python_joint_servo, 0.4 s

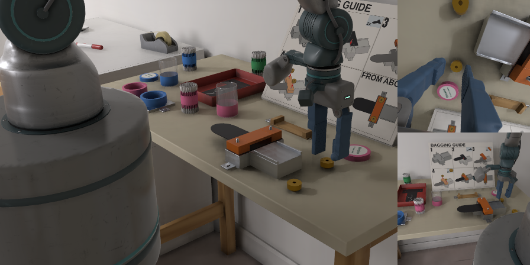R joints 25 48 111 1 20 -16, 487 -207 37, 1 0 -100, 16 99 0, 39. Torso joints 255. Camera -360 -749 514, 63 67 -40, 71 -70 -6
arm.servo_j([0.428, 0.837, 1.942, 0.011, 0.355, -0.275])
arm.gripper.move(0.039)
torso.move(0.255)

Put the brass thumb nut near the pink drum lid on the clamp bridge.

arm.servo_j([0.436, 0.893, 1.921, 0.012, 0.321, -0.284])
